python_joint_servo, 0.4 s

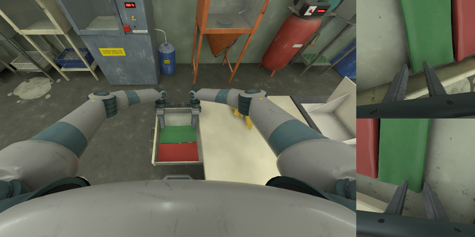R joints 63 14 -102 57 93 -76 -47, 570 -117 755, -37 -1 -93, 93 0 -37, 36. L joints 62 15 -98 58 90 -78 -46, 568 117 757, -37 0 -93, -93 -1 37, 35. Torso joints 851. Base. Head 0 58. Camera 127 0 1561, 53 0 -85, 0 -100 0
right.servo_j([1.105, 0.247, -1.784, 0.991, 1.618, -1.328, -0.827])
right.gripper.move(0.036)
left.servo_j([1.077, 0.262, -1.713, 1.008, 1.563, -1.359, -0.808])
left.gripper.move(0.035)
torso.move(0.851)
base.move(0.000, 0.000, 0.000)
head.move(-0.002, 1.011)

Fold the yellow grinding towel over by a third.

right.servo_j([1.131, 0.296, -1.791, 1.115, 1.565, -1.283, -0.743])
left.servo_j([1.100, 0.308, -1.720, 1.130, 1.510, -1.322, -0.721])
